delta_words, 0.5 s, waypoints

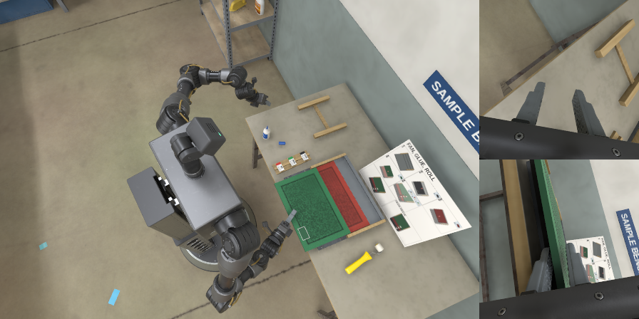R 229 1369 275, 60 -1 80, -1 -100 0, 20. L 105 1287 862, 53 82 20, 79 -41 -45, 40. Base. Camera 2161, -3 92 38, 100 3 0

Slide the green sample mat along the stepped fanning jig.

R left 25 down 1 near 33 tipaway 0 open 40 L up 1 B500500500
